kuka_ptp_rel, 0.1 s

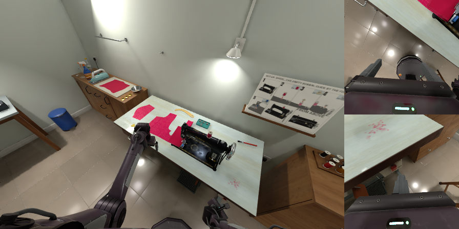R joints 13 23 -91 51 27 -63 125, 310 -304 711, 37 -60 -71, -85 -52 0, 0. L joints 14 0 -3 82 4 -96 -2, 523 212 965, 0 0 -100, 0 -100 0, 110. Torso joints 944. Base. Camera 137 8 1660, 73 8 -68, 11 -99 0

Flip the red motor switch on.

R: PTP_REL {A1 0.41, A2 0.07, A3 0.90, A4 -0.40, A5 -0.77, A6 0.60, A7 -0.32}
